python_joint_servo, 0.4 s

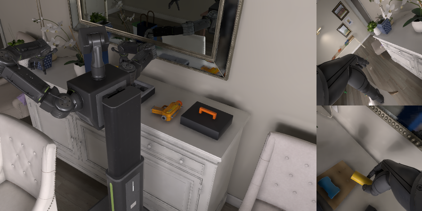R joints 100 78 -116 73 81 -57 74, 507 -586 1043, 9 34 -94, 37 -88 -28, 8, tips 12 25 104, 13 55 105, 5 37 58, -8 34 52, -17 34 47. L joints 131 26 -113 108 87 -68 81, 515 45 1260, 0 0 -100, -100 0 0, 81, tips 13 10 103, 18 -89 104, 3 -90 105, -11 -90 102, -24 -88 86. Torso joints 841. Base. Camera -934 797 2078, 50 -65 -57, -77 -63 4
right.servo_j([1.748, 1.356, -2.020, 1.279, 1.408, -0.996, 1.288])
right.gripper.move(0.008)
right.move_thumb(0.012, 0.025, 0.104)
right.move_index(0.013, 0.055, 0.105)
right.move_middle(0.005, 0.037, 0.058)
right.move_ring(-0.008, 0.034, 0.052)
right.move_little(-0.017, 0.034, 0.047)
left.servo_j([2.290, 0.460, -1.979, 1.879, 1.519, -1.193, 1.415])
left.gripper.move(0.081)
left.move_thumb(0.013, 0.010, 0.103)
left.move_index(0.018, -0.089, 0.104)
left.move_middle(0.003, -0.090, 0.105)
left.move_ring(-0.011, -0.090, 0.102)
left.move_little(-0.024, -0.088, 0.086)
torso.move(0.841)
base.move(0.000, 0.000, 0.000)

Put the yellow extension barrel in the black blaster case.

right.servo_j([1.786, 1.628, -1.963, 1.563, 1.374, -0.944, 0.947])
right.gripper.move(0.000)
right.move_thumb(0.014, 0.040, 0.100)
right.move_index(0.015, 0.041, 0.101)
right.move_middle(0.005, 0.037, 0.055)
right.move_ring(-0.008, 0.034, 0.049)
right.move_little(-0.018, 0.033, 0.043)
left.servo_j([2.289, 0.460, -1.980, 1.877, 1.517, -1.193, 1.414])
